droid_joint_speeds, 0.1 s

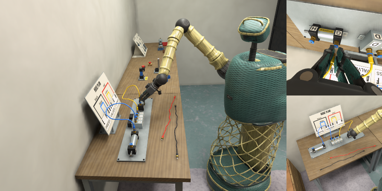R joints 144 23 23 115 -105 -52 116, 801 -270 1006, 58 -38 -72, 55 84 0, 11. Torso joints 566. Base. Camera 1185 1142 1793, -24 -85 -46, -95 31 -8

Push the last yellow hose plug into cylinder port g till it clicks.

[-0.06, -0.02, -0.02, 0.01, -0.07, 0.01, 0.08, 1.00, 0.000, 0.000, 0.000, 0.00]
